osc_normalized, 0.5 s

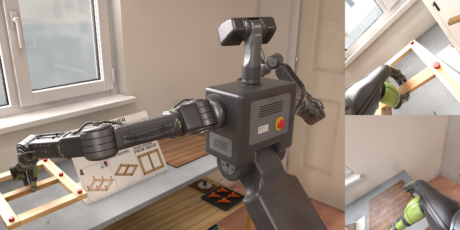R 419 -352 354, 35 71 -61, 80 -57 -21, 96, tips 15 -12 123, 21 106 124, 4 106 125, -13 107 122, -28 104 102. L 443 660 130, 6 1 -100, -99 -11 -6, 22, tips 16 -27 124, 25 -64 125, 7 -65 125, -10 -43 56, -22 -42 51. Base. Camera -710 849 712, 78 -55 -30, -59 -81 -2

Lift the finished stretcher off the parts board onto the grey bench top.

[0.002, 0.000, -0.001, 0.000, 0.000, 0.000, -1.00, 0.000, 0.000, 0.000, 0.000, 0.000, 0.000, 0.000, 0.000, 0.000, 0.000, 0.000, 0.000, 0.000, 0.000, 0.000, -0.003, 0.004, -0.481, -0.017, 0.080, 0.002, 0.85, 0.000, 0.000, 0.000, 0.000, 0.000, 0.000, 0.000, 0.000, 0.000, 0.000, 0.000, 0.000, 0.000, 0.000, 0.000, 0.000, 0.000, 0.000]
